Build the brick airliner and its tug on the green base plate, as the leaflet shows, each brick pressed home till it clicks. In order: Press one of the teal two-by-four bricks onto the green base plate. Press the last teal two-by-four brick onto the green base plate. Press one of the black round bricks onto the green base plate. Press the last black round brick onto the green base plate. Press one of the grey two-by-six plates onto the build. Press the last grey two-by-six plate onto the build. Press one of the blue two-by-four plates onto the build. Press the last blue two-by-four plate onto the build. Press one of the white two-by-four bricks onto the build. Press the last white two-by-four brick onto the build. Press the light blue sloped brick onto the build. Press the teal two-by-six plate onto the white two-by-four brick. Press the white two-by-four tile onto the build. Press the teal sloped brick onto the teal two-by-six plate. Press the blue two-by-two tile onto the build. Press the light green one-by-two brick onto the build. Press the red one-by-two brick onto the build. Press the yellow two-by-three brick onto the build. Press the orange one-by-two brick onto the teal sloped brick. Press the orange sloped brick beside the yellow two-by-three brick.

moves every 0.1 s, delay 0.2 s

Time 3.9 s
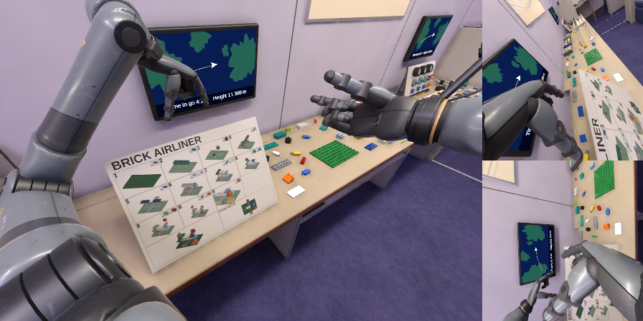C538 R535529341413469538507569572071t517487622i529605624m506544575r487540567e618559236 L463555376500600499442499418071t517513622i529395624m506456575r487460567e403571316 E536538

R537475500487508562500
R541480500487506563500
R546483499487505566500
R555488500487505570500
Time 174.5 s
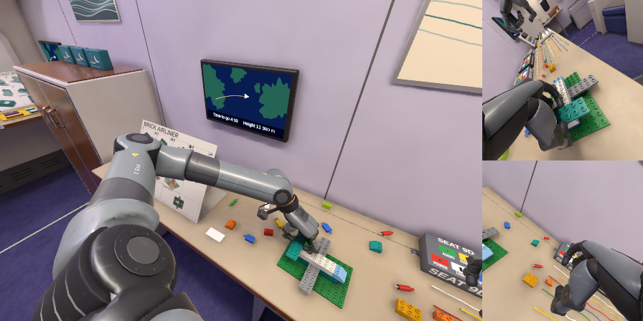C535 R607604292500600500556500583025t517518607i527575609m506544575r487540566e605599192 L543643342500600500413500550015t517475605i526432608m506456571r487459564e441563346 E545535

hold
hold
L499509499
L499511498
hold
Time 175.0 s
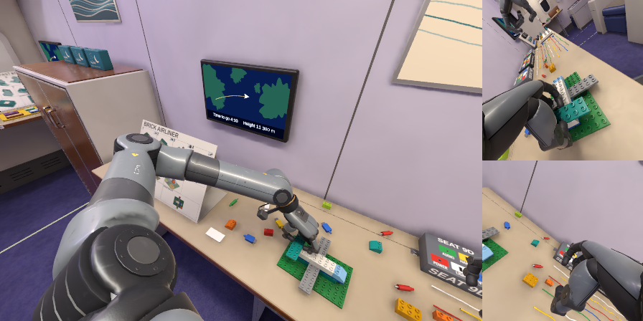C535 R607604292500600500556500583025t517518607i527575609m506544575r487540566e605599192 L543643342500600500413500550015t517475605i526432607m506456571r487459564e441563346 E545535

L499511498
hold
hold
L499514498
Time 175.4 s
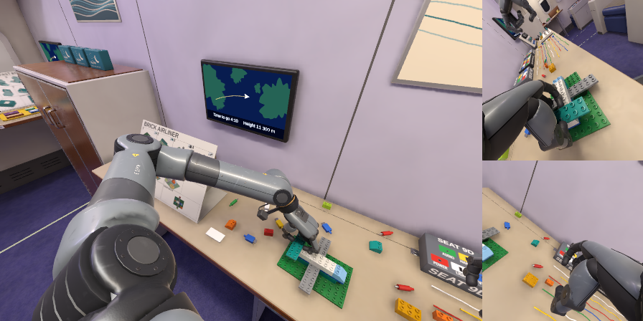C535 R607604292500600500556500583025t517518607i527575609m506544575r487540566e605599192 L544643342501600500413500550015t517476605i526432607m506456571r487459564e442564346 E545535

L499516498
hold
hold
hold
